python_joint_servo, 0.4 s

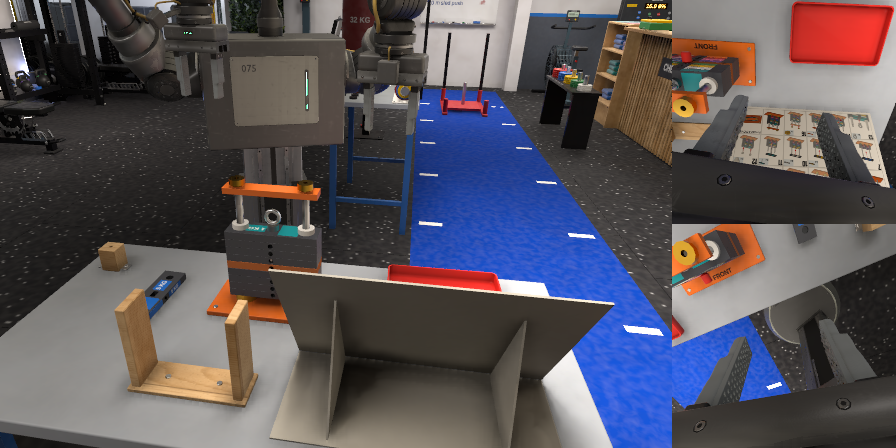R joints 148 27 -103 123 -71 50 -140, 362 -165 412, 0 0 -100, -52 -86 0, 63. L joints 139 10 -130 85 -67 50 127, 551 160 378, 0 0 -100, 51 86 0, 63. Torso joints 775. Base. Camera 1349 -108 591, -88 19 -44, 21 98 1
right.servo_j([2.580, 0.466, -1.797, 2.153, -1.245, 0.880, -2.438])
right.gripper.move(0.063)
left.servo_j([2.423, 0.170, -2.269, 1.476, -1.164, 0.878, 2.216])
left.gripper.move(0.063)
torso.move(0.775)
base.move(0.000, 0.000, 0.000)

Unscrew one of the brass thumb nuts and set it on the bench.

right.servo_j([2.554, 0.411, -1.862, 2.091, -1.209, 0.831, -1.638])
right.gripper.move(0.050)
left.servo_j([2.420, 0.179, -2.269, 1.511, -1.131, 0.857, 1.432])
left.gripper.move(0.050)
